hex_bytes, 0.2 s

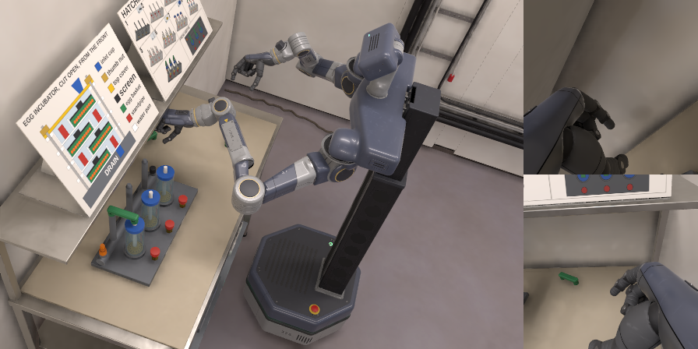R 145 1230 1498, -35 77 -54, -85 -1 53, 42, tips 15 7 125, 15 87 125, 6 43 74, -10 40 66, -22 39 59. L -117 1286 1242, -47 85 -24, 88 43 -21, 22, tips 15 -21 124, 15 -72 126, 6 -44 74, -10 -40 66, -22 -39 60. Base. Camera 2344, 13 75 65, 99 -17 0

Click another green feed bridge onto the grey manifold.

7FD8017FE8008008008F180080080080080080080080080080080080080080080098278C8097957809A4C49800800800800800800800800800800800800800800800800800800
